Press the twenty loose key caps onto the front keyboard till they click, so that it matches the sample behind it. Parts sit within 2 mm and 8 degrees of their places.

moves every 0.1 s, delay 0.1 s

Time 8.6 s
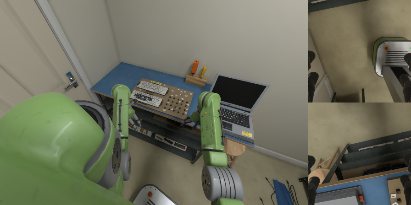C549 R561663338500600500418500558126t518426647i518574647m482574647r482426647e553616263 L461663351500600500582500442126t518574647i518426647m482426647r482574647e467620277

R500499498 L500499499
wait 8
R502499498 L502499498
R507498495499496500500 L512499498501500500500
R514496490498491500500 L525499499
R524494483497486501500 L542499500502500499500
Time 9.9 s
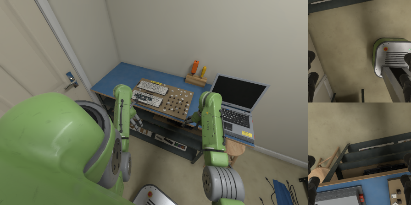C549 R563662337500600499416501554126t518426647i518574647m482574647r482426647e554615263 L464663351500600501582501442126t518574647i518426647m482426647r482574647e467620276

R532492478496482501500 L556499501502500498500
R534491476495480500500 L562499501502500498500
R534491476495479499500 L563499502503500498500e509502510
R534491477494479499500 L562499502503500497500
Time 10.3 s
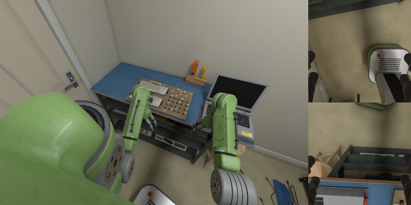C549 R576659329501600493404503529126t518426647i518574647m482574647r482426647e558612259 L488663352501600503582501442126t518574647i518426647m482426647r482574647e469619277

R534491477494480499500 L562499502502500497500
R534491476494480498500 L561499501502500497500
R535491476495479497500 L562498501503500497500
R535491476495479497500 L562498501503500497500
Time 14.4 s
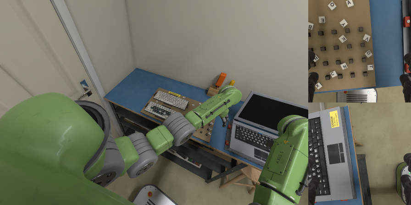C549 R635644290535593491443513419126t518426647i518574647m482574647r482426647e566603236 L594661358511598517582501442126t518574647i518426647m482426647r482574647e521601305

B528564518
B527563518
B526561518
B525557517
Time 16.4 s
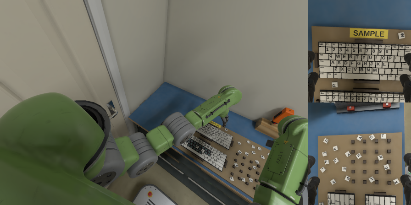C549 R636644289535593491443513419126t518426647i518574647m482574647r482426647e567603235 L594661358512598517582500442126t518574647i518426647m482426647r482574647e522601304

hold
R505509498499492500500t500503500i500497500m500497500r500503500 L488499501
R513520497498483501500t500509500i500491500m500491500r500509500e504519497 L475500503e493504500
R521534495497473501500t500512500i500488500m500488500r500512500e504515499 L460501505e472518495
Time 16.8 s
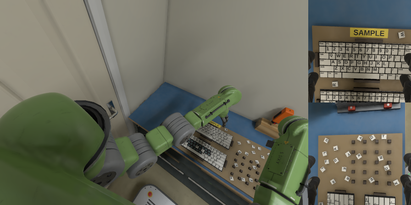C549 R636645289536593492447513416126t518427647i518573647m482573647r482427647e567604236 L592661358512598517582500442126t518574647i518426647m482426647r482574647e520602304

R527543494497464500500t500510500i500489500m500489500r500511500 L448500507
R529549493497460500500t500507500i500489500m500489500r500511500 L442501507
R530549493497459499500t500506500i500489500m500489500r500511500 L442501507
R530549494497459498500t500505500i500489500m500489500r500511500 L443501507
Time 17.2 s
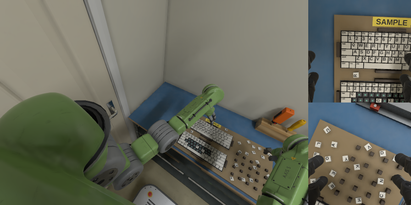C549 R648663287534594503492507401103t518440647i518559647m482559647r482441647e570611232 L573661361513598517582500442126t518574647i518426647m482426647r482574647e506610300

R528548494497460497500t500506500i500489500m500489500r500511500 L444501508
R522539495498468497500t500507500i500489496m500489496r500511496 L443501508
R514526496499478497500t500508499i500489491m500489491r500511491 L443501508
R506512498500488498500t500509499i500488485m500488485r500512485e504503499 L442501508e474510491
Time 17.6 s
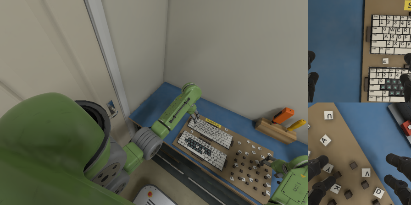C549 R660683286530594517546501411081t518447647i518545646m482545646r482455646e577616231 L549661364513598517582500442126t518574647i518426647m482426647r482574647e491615296

R501502498t500509495i500489487m500489487r500511487 L442501508
Rt500509492i500489492m500489492r500511492 L442501508
Rt500509489i500489497m500489497r500511497 L442501508
R499500500t500512488i500494499m500494499r500506499 L443501507
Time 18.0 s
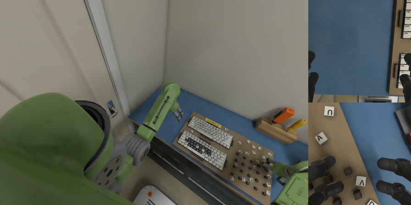C549 R662685285530593520555500417054t518459642i518530631m482530631r482470631e579616231 L524661367513598517582500442126t518574647i518426647m482426647r482574647e480618291

Rt500510492i500495500m500495500r500505500 L446501507
Rt500508496i500498500m500498500r500502500 L457501506
Rt500506499 L470501503
Rt500505500 L484500501
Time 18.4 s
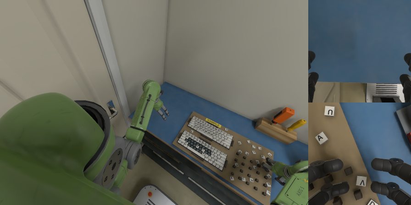C549 R662686285530593520555500416034t518472631i518523631m482523631r482477631e579616231 L502662370513598517582500442126t518574647i518426647m482426647r482574647e473619288

Rt500504500 L494500500
hold
hold
hold
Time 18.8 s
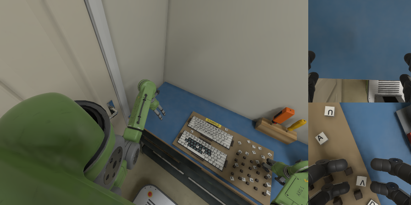C549 R662686285530593520555500416029t518477631i518522631m482522631r482478631e579616231 L498662371512598517582500442126t518574647i518426647m482426647r482574647e472619288

R499501498
R499503498
R499505498
R499504499
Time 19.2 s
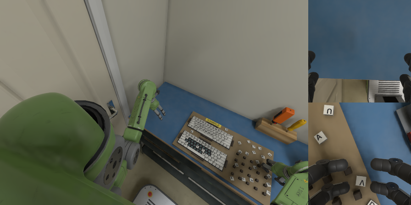C549 R662686285530593520555500416028t518478631i518522631m482522631r482478631e579617231 L498662371512598517582500442126t518574647i518426647m482426647r482574647e472619288

R499504499
R499504499
R500504499
R500504500
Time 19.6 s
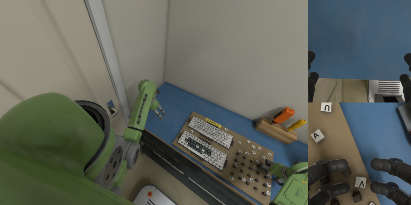C549 R662688285530593520555500416028t518478631i518522631m482522631r482478631e579618231 L498662371512598517582500442126t518574647i518426647m482426647r482574647e472619288

R499503500
R499502499
R499501499
R499501499
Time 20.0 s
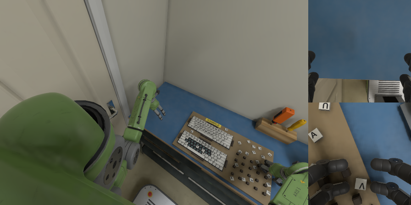C549 R662690285530593520555500416028t518478631i518522631m482522631r482478631e579618231 L498662371512598517582500442126t518574647i518426647m482426647r482574647e472619288

R499501499
R499501499
R499501500
R499502500
R499503499
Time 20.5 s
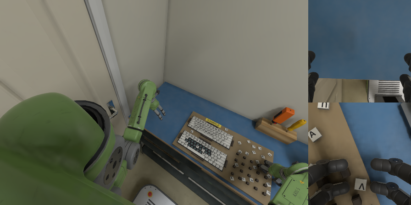C549 R662691285530593520555500416028t518478631i518522631m482522630r482478630e579618231 L498662371512598517582500442126t518574647i518426647m482426647r482574647e472619288

hold
R500500500
Rr500500501
hold
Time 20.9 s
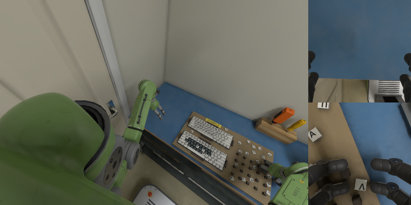C549 R662691285530593520555500416028t518478631i518522631m482522630r482478630e580618232 L498662371512598517582500442126t518574647i518426647m482426647r482574647e472619288

R499499499
Rm500499501
hold
Rt500504500i500496500m500496500r500504500
R499499499t500505500i500495500m500495500r500505500
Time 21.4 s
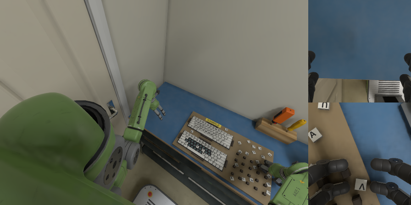C549 R662691285530593520555500416028t518478631i518522631m482522631r482478631e579618231 L498662371512598517582500442126t518574647i518426647m482426647r482574647e472619288

R499498499i500495500m500495500r500505500
Rt500503500i500495500m500495500r500505500
Rt500502500i500495500m500495500r500505500
Rt500503500i500495500m500495500r500505500
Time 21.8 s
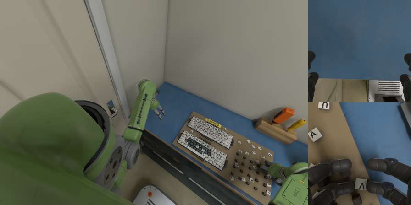C549 R662691285530593520555500416017t518483631i518516631m482516631r482484631e579618231 L498662371512598517582500442126t518574647i518426647m482426647r482574647e472619288

Rt500503500i500495500m500495500r500505500
Rt500504500i500496500m500499500r500501500
Rt500504500i500497500
Rt500502500i500499500m500498499r500502499
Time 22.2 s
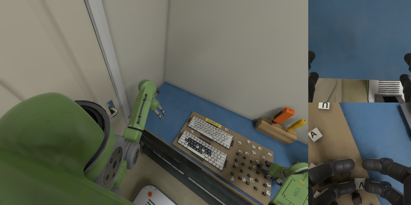C549 R662690285530593520555500416008t518487631i518511631m482514632r482486632e579618231 L498662371512598517582500442126t518574647i518426647m482426647r482574647e472619288

Rt500500498i500497498m500495497r500505497
Rt500502497i500494496m500491495r500509495
Rt500504496i500491494m500488493r500512493
R499498500i500493496
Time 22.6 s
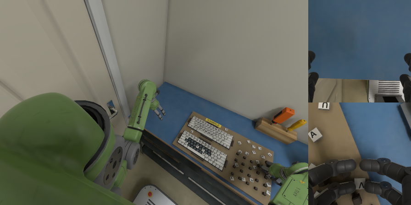C549 R662691285530593520555500416001t518489629i518507628m482514631r482486631e579618231 L498662371512598517582500442126t518574647i518426647m482426647r482574647e472619288

R499495500t500502499i500496498
R500490499t500499501i500501501m500491496r500509496
R500487499t500497502i500505503m500495498r500505498
hold
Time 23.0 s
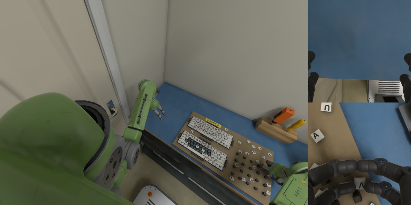C549 R662688285530593520555500416000t518490628i518504627m482514631r482486631e579618231 L498662371512598517582500442126t518574647i518426647m482426647r482574647e472619288

R499497499t500499500i500501500m500493496r500507496
Rt500503498i500495497m500489494r500511494
Rt500504498i500493496m500488493r500512493
hold
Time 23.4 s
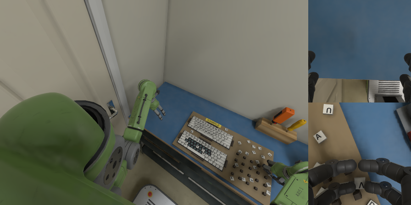C549 R662687285530593520555500416000t518490628i518505627m482514631r482486631e579617231 L498662371512598517582500442126t518574647i518426647m482426647r482574647e472619288

R496497501500503500500i500497499
R487491504500511500500t500498501i500502502m500493496r500507496
R475488507500521500500t500497502i500505503m500495498r500505498
R463489511500532500500
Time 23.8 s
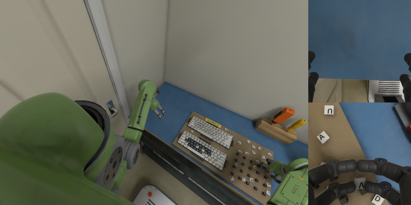C549 R659685286531593518549500413000t518490628i518504627m482514631r482486631e576617231 L498662371512598517582500442126t518574647i518426647m482426647r482574647e472619288

R455491513499539500500t500501500i500500499m500492496r500508496
R452493514499542500500t500504497i500494496m500488493r500512493
R452495515500542500500
R451497515500542500500
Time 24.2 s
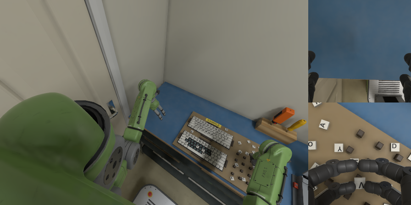C549 R640681291536593496489500401000t518491628i518504627m482514631r482486631e568617234 L499662371512598517582500442126t518574647i518426647m482426647r482574647e473619288

R449498514499542501500t500501500i500499500m500490494r500511494
R448498514499542501500t500497502i500505503m500495498r500505498
R448499515500542501500
R447500516500543501500t500498501i500502501m500494497r500506497
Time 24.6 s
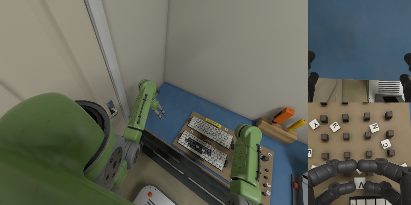C549 R620680296529593478439500421000t518490628i518505627m482514631r482486632e565616242 L498662371512598517582500442126t518574647i518426647m482426647r482574647e472619288

R446501517500543501500t500502499i500497498m500490495r500510495
R446502518500542501500t500504498i500493496m500488493r500512493
R445503518500542502500t500504498i500494497
R445503519500542502500e496499519
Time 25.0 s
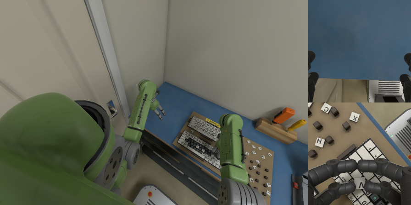C549 R594681304509593465402501479000t518491628i518504627m482513631r482486632e563615252 L498662371512598517582500442126t518574647i518426647m482426647r482574647e472619287

R446504520500542501500t500498501i500502502m500493496r500507496
R446507520500543501500t500497501i500505502m500495497r500505497
R451509519501538501500t500497501
R463511514501529501500t500501500i500500499m500492496r500508496
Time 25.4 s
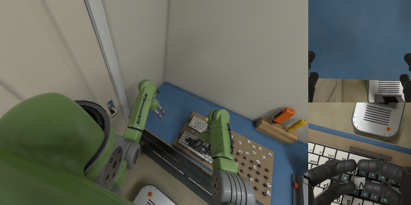C549 R570683313487593466409502540001t518489629i518506628m482513631r482486632e560617259 L498661371512598517582500442126t518574647i518426647m482426647r482574647e472619287

R477510509501519502500t500504498i500494497m500488493r500512493
R490505503
R498500500501502501500
Rt500501500i500499500m500490495r500511495
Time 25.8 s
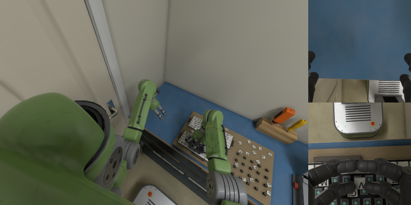C549 R561687317479593470420501560000t518491628i518504627m482513631r482486631e559623260 L498662371512598517582500442126t518574647i518426647m482426647r482574647e473619287

Rt500497502i500505503m500495498r500505498
hold
Rt500498501i500503501m500494497r500506497
R501500498t500502498i500497497m500490494r500510494
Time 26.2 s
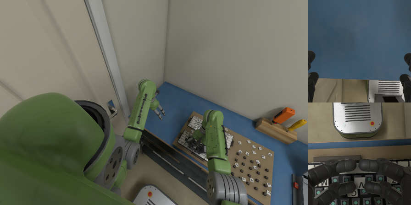C549 R561686317478593471420500560002t518489629i518507629m482514631r482486632e559623259 L498661371512598517582500442126t518574647i518426647m482426647r482574647e472619288

Rt500505497i500493496m500488493r500512493
hold
Rt500502499i500497499
Rt500498501i500502501m500493496r500507496
Rt500497502i500504503m500495498r500505498
R500500497r500505497
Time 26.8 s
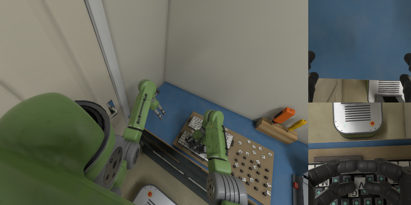C549 R562687317478593471420500560000t518491628i518504627m482514631r482486632e559623259 L498661371512598517582500442126t518574647i518426647m482426647r482574647e472619288

R500502496t500501500i500499500m500492496r500508496
R501503496t500504497i500495496m500488493r500512493
R501503498i500494496
R500503499t500501499i500499498m500491494r500509494
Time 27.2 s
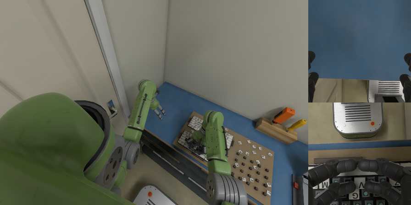C549 R562688316478593471420500560000t518490629i518505628m482514631r482486632e559624258 L498661371512598517582500442126t518574647i518426647m482426647r482574647e472619288

R500502499t500496502i500506502m500497497r500503497
R500501498t500493503i500511504m500502499r500498499
R500500499i500511504m500503500r500497500
R500500499m500503500r500497500
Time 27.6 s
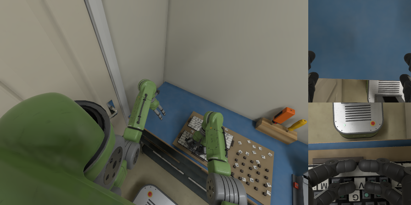C549 R562689316478593471420500560005t518488629i518509628m482514630r482486631e559624258 L498662371512598517582500442126t518574647i518426647m482426647r482574647e472619287

Rm500502500
R500497498
R500494498t500504500i500498500m500498500r500502500
R499495497t500506500i500495500m500495500r500505500
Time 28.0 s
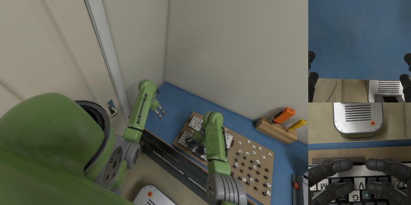C549 R562689316478593471420500560016t518484631i518516631m482516630r482484631e559624258 L498662371512598517582500442126t518574647i518426647m482426647r482574647e472619288

R498497496i500495500
R498500497i500496500m500495500r500505500
R499502498t500501499i500497498m500497498r500503498
R500504498t500499500i500499500m500499500r500502500
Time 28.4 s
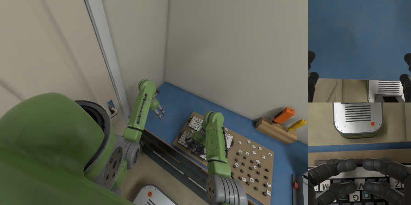C549 R561687315478593471420500560005t518490631i518511631m482512630r482488631e558624258 L498661371512598517582500442126t518574647i518426647m482426647r482574647e472619288

R500506498t500500499i500497499m500498499r500502499
R500507498t500503499i500494498m500494498r500506498
R500509497t500506497i500490495m500491496r500509496
R500509497
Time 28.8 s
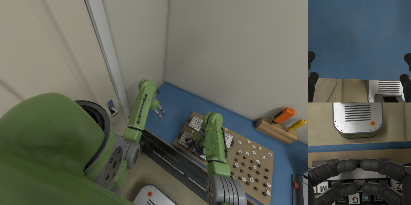C549 R561689315479593472420500560002t518490630i518508630m482509628r482491629e558625258 L499661371512598517582500442126t518574647i518426647m482426647r482574647e473619288

Rt500498502i500504502m500504504r500496504
Rm500505505r500495505
Rm500506506r500494506
Rr500493506
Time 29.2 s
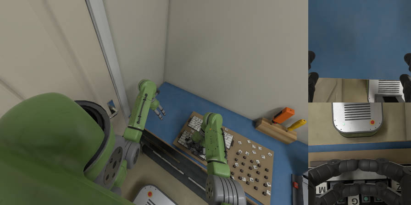C549 R561690316479594472420500560000t518491630i518507630m482507627r482494627e559625258 L499662371512598517582500442126t518574647i518426647m482426647r482574647e473619289

Rm500507507r500493507
Rm500508507r500492507
R500506496m500509508r500491508
R500499496i500501500r500490508
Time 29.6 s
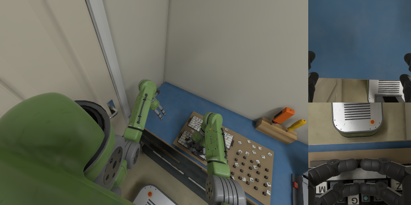C549 R562690316479594473420500560003t518490631i518509630m482507628r482493628e559625258 L499661371512598517582500442126t518574647i518426647m482426647r482574647e473619289

R501490496498499501500t500498499i500502500m500512507r500488507
R509485495499493501500t500492500i500508501m500517505r500483505
R521484495499486500500t500490500i500510500m500513500r500487500
R537486494499475500500t500493500i500508500m500503496r500497496
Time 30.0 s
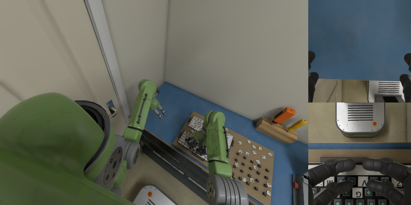C549 R563686314480594471417500556008t518488630i518512631m482518635r482482635e558623257 L498662371512598517582500442126t518574647i518426647m482426647r482574647e472619287

R550488494500466500500m500497496r500503496
R557491495500461500500m500496497r500504497
R559494495499460500500
R559495496500460499500
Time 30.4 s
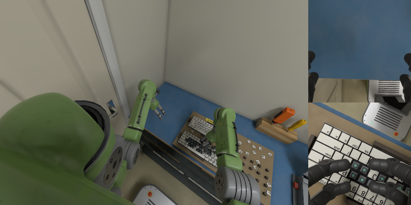C549 R583681312494593465401499514023t518481630i518519631m482521631r482479631e564615261 L498661371512598517582500442126t518574647i518426647m482426647r482574647e473619288

R558496497500460499500e513491500
R558497497500460499500e513494498
R558498498501460499500e513498495
R557500499501460499500e513502492
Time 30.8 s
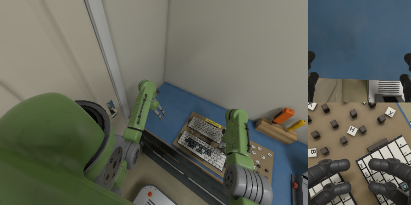C549 R609680312515593467410499456023t518481630i518520631m482520631r482480631e570611261 L498662371512598517582500442126t518574647i518426647m482426647r482574647e472620287

R556501500501460499500e513503491
R556502501501460499500e515504490
R556503501501461499500e516503490
R555504501502461499500e519502490
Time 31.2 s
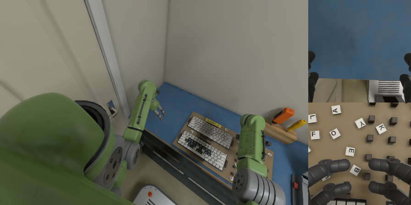C549 R637681313531594483457498410023t518481630i518520631m482520631r482480631e576611258 L498662371512598517582500442126t518574647i518426647m482426647r482574647e472619287

R552507501502461499500
R542509501502468499500
R529510501502478498500
R515507501502488498500
